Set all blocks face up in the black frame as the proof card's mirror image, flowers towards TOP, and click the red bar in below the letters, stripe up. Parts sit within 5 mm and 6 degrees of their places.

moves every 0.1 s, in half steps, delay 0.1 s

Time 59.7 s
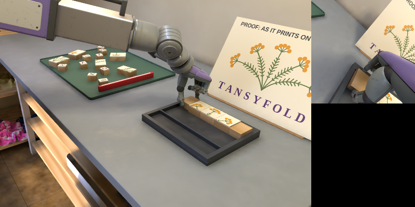C527 R529601453500600500579500561026t515513622i515576623m507532570r492529565l483531556e485544431

Rt500496500i500504500
R500498500502498500500t500493499i500509499m500500503r500500503l500500502
Rt500492499i500510499m500502511l499500509
R498498498500500500500t500496500i500506500m499503513r499501509l500500507
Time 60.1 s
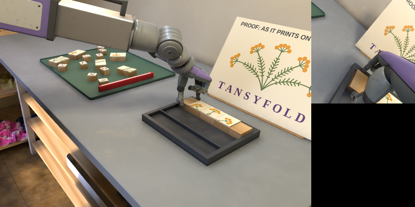C527 R529601454500600501579499562037t515506622i515583623m507533573r492529567l483531559e485544430

R498496498t500501500m499502511l499501509
R498488500t500503500m499502507l500501505
R498480502t500503500m500501503r500501503l500501504
R493472507t500503500m500501503r500501503
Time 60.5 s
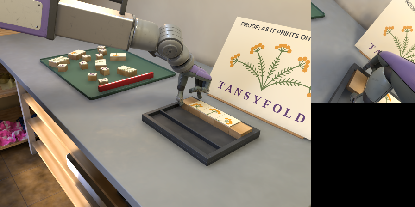C527 R529599454500600500579500561038t515507622i515586623m506535585r492530575l482531567e485543430

R486468520500504500500t500502500i500497500m500501502r500501503l500501504
R473468541500508500500t500504500i500494500
R459474563500510500500t500507500i500495500
R447486579500512500500t500509500i500494500
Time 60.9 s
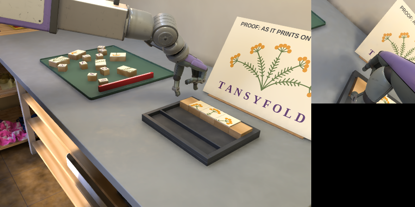C527 R524593462500600500582500558032t516511622i515581623m506536587r492531578l482532570e479538438

R440494592500516500500t500501500i500495500
R435498601500518500500t500495500i500498500
R432498604500518500500t500497500i500499500
R429498606502518500500t500502500
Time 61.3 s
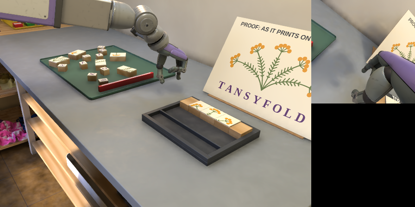C527 R511592482500600499588500547030t515512622i515577623m506536587r492531578l482532570e465537457

R430498604502518500500
R430498604500518500500t500504500
R432498605500516500500t500501500i500498500
R431498606502518500500t500505499i500493500m500499498r500500498l501500499
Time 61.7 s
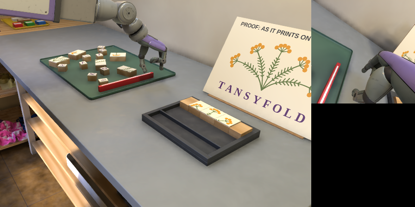C527 R497592504501600499593500536026t515516622i515577623m506536587r492531578l482532570e451537477

R431498606502518500500t500501500i499500500m500500501r499500500l500500501
R432498603502518502500i500499500m500500501
R432498604502518502500t499500500i500504500m500501501r500500501
R432498604500518500500i500502500
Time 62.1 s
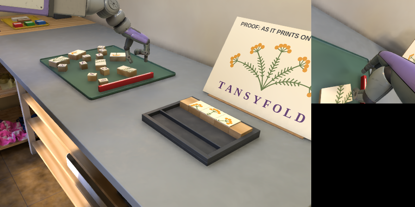C527 R482592526500600500597500523023t515517622i515575623m506536587r491531578l481532570e439537498

R430498604500518500500
R432498603502516500500
R432498603502516502500
R432498603502518502500
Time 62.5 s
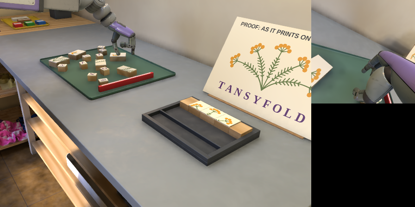C527 R468592548500600500599500510023t515518622i515577623m506537587r492531578l481532571e427537521

R434498603500518502500
R432498603500516500500
R432498603502516500500
R433498601502518502500
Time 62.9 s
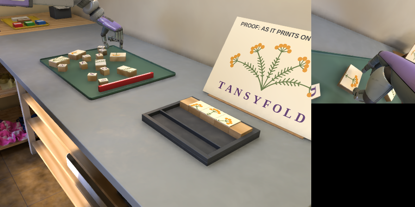C527 R454592570500600500600500497023t515518622i515577623m506537587r492531578l481532571e416537544

R435496599500518502500
R440496592500514500500
R450500574502512500500
R462510558502510500500
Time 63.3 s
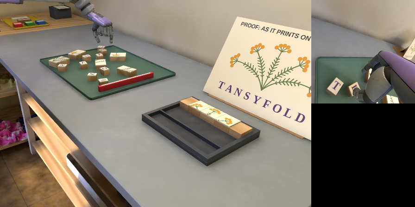C527 R441592590500600500599500486023t515518622i515577623m506537587r492531578l481532571e406538566

R474516538500506502500
R483516523500504502500
R492510511
hold
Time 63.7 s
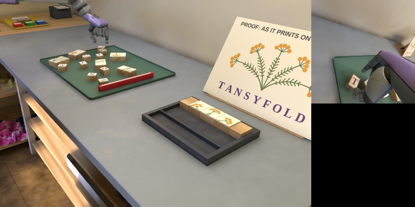C527 R437596596500600500598500482023t515518622i515577623m506537587r492531578l481532571e403541573

hold
R500496498
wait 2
R500510498
R502522500
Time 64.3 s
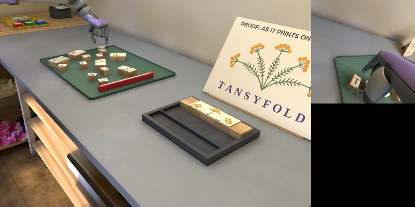C527 R437596596499600500598501482023t515518622i515577623m506537587r492531578l481532571e403541573

R502526500
R500522498t501501500i500499500
R501518496t501505500i500495500
R500512498t500508500i500492500
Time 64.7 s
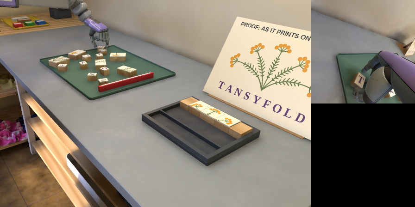C527 R437602596499600500598500482022t515519622i515575623m506537587r492531578l481532571e403546574

R500504498t500511500i500490499
Rt500503500i500497500r500500499l501500500
Rt501506499i501493499m500498497r500499497l501500497
Rt501510497i502489498m500498496r500499496l502499496
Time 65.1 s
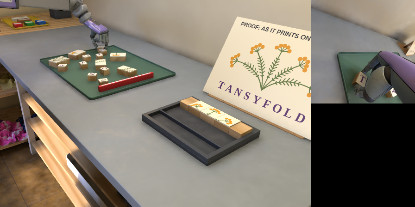C527 R437603596499600500598501482013t515525622i515569623m506536586r492531578l482532570e403547574

Rm500498496r500499496
Rt501511497i501489498m500498496r500499496l502500496
Rm500498496r500499496l502500496
R498494498m500498496r500499496
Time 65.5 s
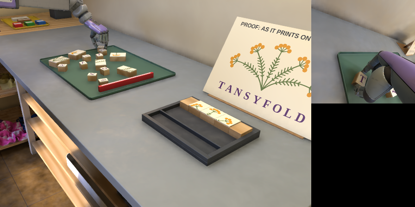C527 R437603596499600500598501482010t515526622i516568623m506534581r492530573l483531565e403547574

R498490498m500499496r500499496l501499496
R500480498m500499496r500499496l500499496
R501470496m501499496r500499496
R504462493m501499496r500499496l500500497
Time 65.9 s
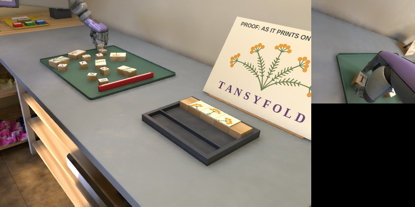C527 R437599596499600500598501482009t515526622i515568623m507532577r492529569l484530560e403544573

R507462485500498498500m500499496r500499496
R515464466500496498500
R523468446500494500500m500500497r500500497l500501499
R536472422500490500500
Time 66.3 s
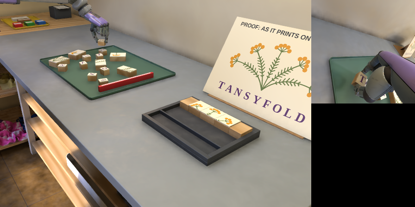C527 R441592590500600500599500485009t515526622i515568623m507532573r492528566l483531557e405538567

R544476405500488500500
R551484390500488500500t500511497m500501498r500501498
R554492384500488500500
R556498383500486500500
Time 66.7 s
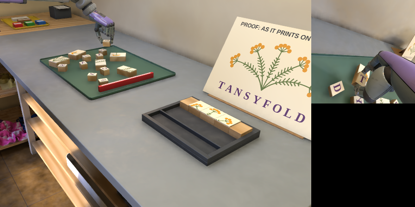C527 R451589569500600500600500494009t515526622i515568623m507533570r492528565l483531557e413535544

R556500383500486500500
R554498384500488500500
R555498383500488500500
R556498383500486498500
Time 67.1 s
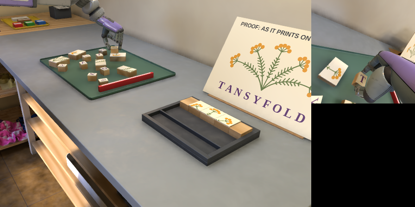C527 R462589545499600500600501504009t515526622i515568623m507533570r492529564l483531557e422534519

R555498383500486498500
R554498384498488500500
R555500383498488500500
R556500385500486500500
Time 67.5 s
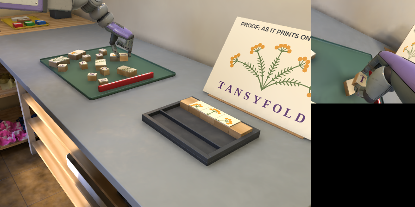C527 R474590521499600500599501514009t515526622i515568623m507533570r492529564l483531557e431534495

R554498384500486498500
R556498383500488498500
R555498383498488500500
R555498383498488500500
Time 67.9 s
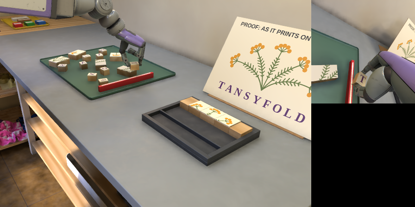C527 R485590497499600500597501523009t515526622i515568623m507533570r492529564l483531557e440534473

R554498384500486500500
R556500385500486500500
R556500385498486498500
R554500384498488498500
